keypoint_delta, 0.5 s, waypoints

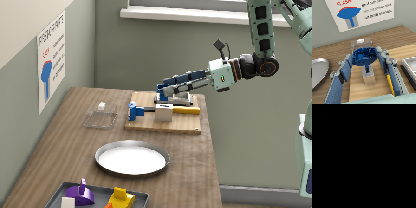R 69 490 1443, -94 33 4, 4 -2 100, 61. Base. Camera 1427, 2 36 93, 100 -5 0

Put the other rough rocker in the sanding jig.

R499505500504505505500507487 B500500500
